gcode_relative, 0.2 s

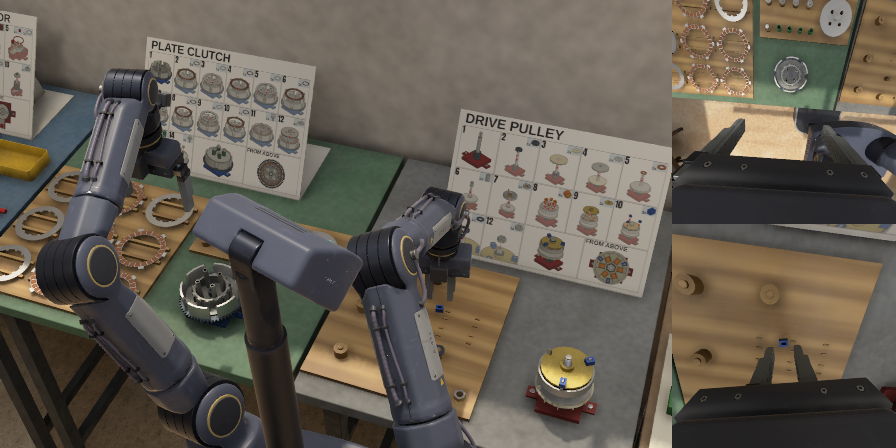R 516 -61 61, 0 0 -100, 19 -98 0, 27. L 323 392 356, 0 0 -100, 0 -100 0, 110. Base. Camera -654 -397 1432, 65 30 -70, 37 -93 -6

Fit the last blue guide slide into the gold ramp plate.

T1 G91 G1 X-0.1 Y0.3 Z-16.0
